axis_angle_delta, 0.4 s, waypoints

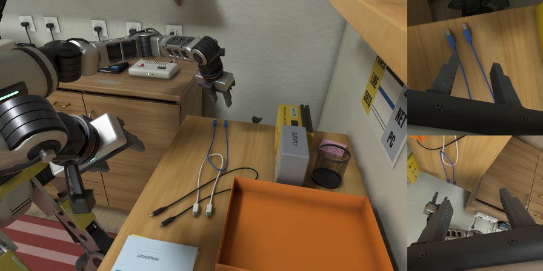R 394 3 235, -8 71 -70, -71 -53 -46, 67. L 414 487 135, 10 44 -89, 98 -22 0, 45. Base. Camera 695 -318 552, -33 77 -55, 92 40 1

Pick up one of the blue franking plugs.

right position: 0.1 -2.7 -3.2; rotation: 0.66 0.37 -0.66 29.5; gripper: 5.1
left position: 0.1 4.8 -3.8; rotation: 0.00 0.00 1.00 27.7; gripper: 2.6
base: 0.0 0.0 0.0
